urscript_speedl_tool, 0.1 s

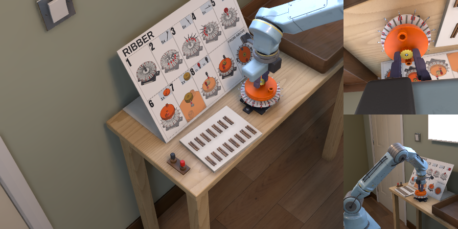R 176 1042 989, -1 100 1, -73 0 -69, 24. Camera 1887, -6 77 64, 100 8 0

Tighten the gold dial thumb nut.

speedl(in_tool([0.000, 0.000, 0.000, 0.00, 0.00, 0.00]), a=5)
rq_move(255)
